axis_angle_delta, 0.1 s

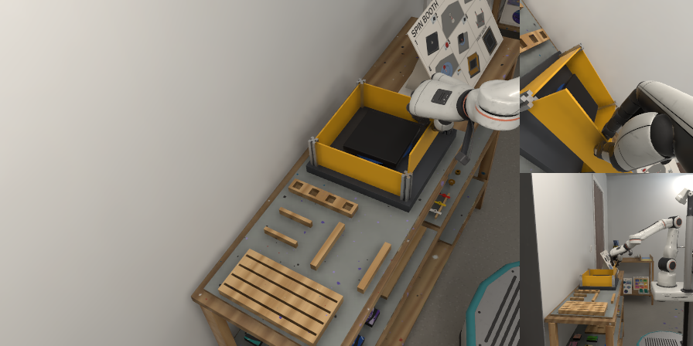R 493 71 185, 12 -48 -87, 99 -4 15, 0, tips 23 58 177, 24 77 179, 9 64 89, -15 60 80, -31 60 72. Base. Camera 158 1031 1159, 47 -48 -74, -81 -57 -15

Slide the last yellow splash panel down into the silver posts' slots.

position: 0.0 -0.1 -2.1; gripper: 0.0; thumb: 0.3 1.7 -0.6; index: 0.2 -1.9 -0.7; middle: 0.0 0.0 0.0; ring: 0.0 0.0 -0.1; little: 0.1 0.0 0.0
base: 0.0 0.0 0.0
